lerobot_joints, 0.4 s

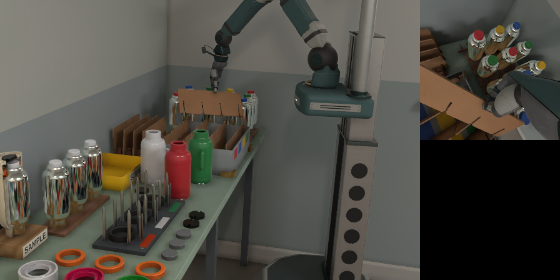R joints 33 31 105 38 45, 491 -235 232, -6 54 -84, 22 -81 -54, 0, tips 14 40 123, 16 52 126, 7 45 63. Torso joints 718. Base. Camera 312 2149 689, 8 -96 -27, -100 -9 4
{"j1.pos": 32.7, "j2.pos": 31.2, "j3.pos": 105.3, "j4.pos": 37.7, "j5.pos": 45.1, "grip.pos": 0, "thumb_x.pos": 14.2, "thumb_y.pos": 40.5, "thumb_z.pos": 123.5, "index_x.pos": 16.5, "index_y.pos": 52.3, "index_z.pos": 125.6, "middle_x.pos": 6.7, "middle_y.pos": 44.9, "middle_z.pos": 62.8, "t1.pos": 718.5, "forward.pos": 0.0, "left.pos": 0.0, "turn_left.pos": 0.0}

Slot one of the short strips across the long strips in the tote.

{"j1.pos": 39.4, "j2.pos": 31.9, "j3.pos": 107.6, "j4.pos": 39.7, "j5.pos": 60.6, "grip.pos": 0, "thumb_x.pos": 19.1, "thumb_y.pos": 70.3, "thumb_z.pos": 107.5, "index_x.pos": 23.4, "index_y.pos": 20.9, "index_z.pos": 107.7, "middle_x.pos": 6.7, "middle_y.pos": 45.0, "middle_z.pos": 62.7, "t1.pos": 718.5, "forward.pos": -0.1, "left.pos": 0.0, "turn_left.pos": 0.0}
